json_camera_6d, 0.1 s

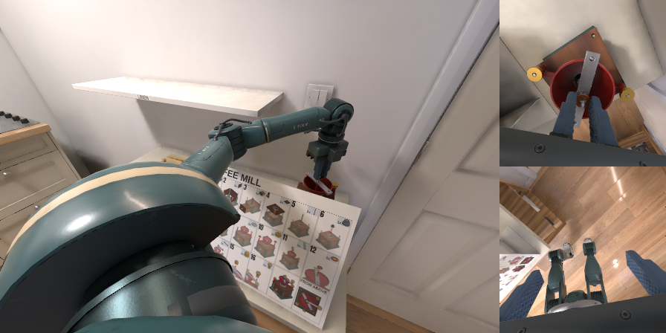R 382 121 68, 0 83 56, 54 47 -69, 110. L 234 27 601, 0 83 56, 94 -20 29, 18. Base. Head 57 34. Camera 557, 0 -83 -56
{"right": {"position": [0.382, 0.121, 0.068], "rotation": [0.841, -0.305, 0.447, 0.541, 0.474, -0.694], "gripper": 0.110}, "left": {"position": [0.234, 0.027, 0.601], "rotation": [-0.353, -0.526, 0.774, 0.936, -0.202, 0.289], "gripper": 0.018}, "base": [0.000, 0.000, 0.000], "head": [0.998, 0.599]}

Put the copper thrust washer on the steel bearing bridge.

{"right": {"position": [0.382, 0.121, 0.068], "rotation": [0.841, -0.305, 0.447, 0.541, 0.474, -0.694], "gripper": 0.110}, "left": {"position": [0.234, 0.028, 0.601], "rotation": [-0.352, -0.526, 0.774, 0.936, -0.203, 0.288], "gripper": 0.000}, "base": [0.000, 0.000, 0.000], "head": [0.998, 0.599]}
